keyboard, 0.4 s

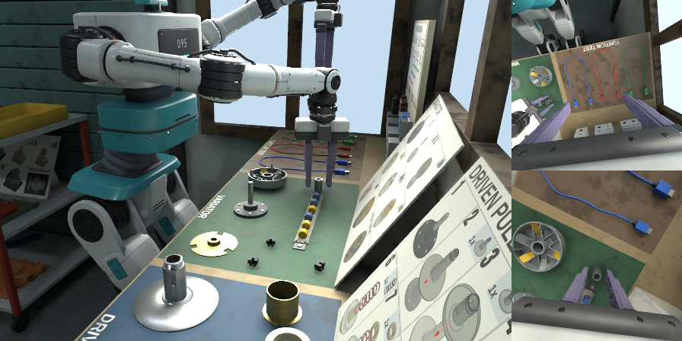R 164 392 977, 0 100 0, 100 0 1, 42. L 206 136 1254, 0 100 0, 33 0 94, 128. Base. Camera 1217, 0 35 94, 100 0 0

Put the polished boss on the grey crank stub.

R> r1 x42
